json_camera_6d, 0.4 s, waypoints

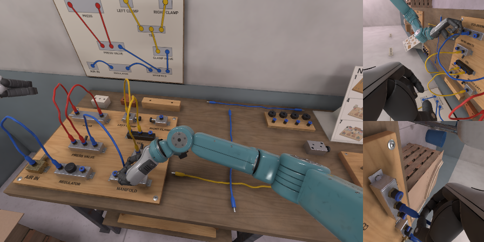R -183 145 531, -78 6 63, -39 74 -55, 0, tips 18 38 107, 19 52 108, 6 46 62. L -376 -74 417, 6 -10 99, -100 -5 5, 10, tips 18 -29 106, 18 -65 108, 6 -43 75. Base. Head -7 46. Camera 584, 0 -70 -72
{"right": {"position": [-0.183, 0.145, 0.531], "rotation": [0.498, 0.666, 0.555, -0.387, 0.744, -0.546], "gripper": 0.000, "thumb": [0.018, 0.038, 0.107], "index": [0.019, 0.052, 0.108], "middle": [0.006, 0.046, 0.062]}, "left": {"position": [-0.376, -0.074, 0.417], "rotation": [-0.044, 0.994, 0.104, -0.997, -0.049, 0.054], "gripper": 0.010, "thumb": [0.018, -0.029, 0.106], "index": [0.018, -0.065, 0.108], "middle": [0.006, -0.043, 0.075]}, "base": [0.000, 0.000, 0.000], "head": [-0.128, 0.800]}

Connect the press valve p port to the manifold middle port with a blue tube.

{"right": {"position": [-0.183, 0.144, 0.529], "rotation": [0.496, 0.667, 0.556, -0.387, 0.743, -0.546], "gripper": 0.007, "thumb": [0.017, 0.029, 0.107], "index": [0.017, 0.064, 0.108], "middle": [0.006, 0.044, 0.071]}, "left": {"position": [-0.375, -0.074, 0.418], "rotation": [-0.045, 0.994, 0.100, -0.998, -0.050, 0.049], "gripper": 0.010, "thumb": [0.018, -0.029, 0.106], "index": [0.018, -0.065, 0.107], "middle": [0.006, -0.043, 0.075]}, "base": [0.000, 0.000, 0.000], "head": [-0.135, 0.800]}
